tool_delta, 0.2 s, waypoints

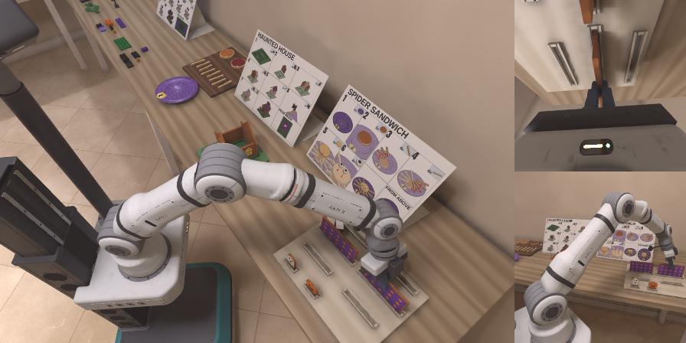R 293 844 286, 21 93 -32, 83 1 56, 6. Base. Camera 912, -4 78 62, 100 5 0

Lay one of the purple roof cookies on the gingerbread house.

R488500470499501500494 B499500500
